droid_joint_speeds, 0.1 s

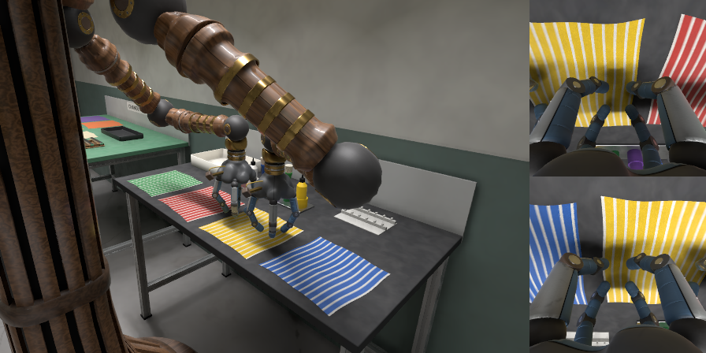R joints 72 57 -119 127 47 -90 20, 442 -218 49, 0 0 -100, 71 70 0, 50, tips 0 -35 179, 35 0 179, 0 35 179, -35 0 179. L joints 29 52 -105 114 49 -94 43, 446 -39 49, 0 0 -100, -71 71 0, 50, tips 0 35 179, 35 0 179, 0 -35 179, -35 0 179. Torso joints 463. Base. Camera -211 -836 529, 67 67 -33, 71 -70 2

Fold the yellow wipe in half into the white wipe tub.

[-0.02, -0.01, -0.01, -0.06, -0.01, 0.03, -0.02, 0.74, 0.000, 0.000, 0.000, 0.000, 0.000, 0.000, 0.000, 0.000, 0.000, 0.000, 0.000, 0.000, 0.01, -0.02, -0.03, -0.02, -0.03, 0.03, 0.00, 0.74, 0.000, 0.000, 0.000, 0.000, 0.000, 0.000, 0.000, 0.000, 0.000, 0.000, 0.000, 0.000, -0.007, 0.000, 0.000, 0.00]
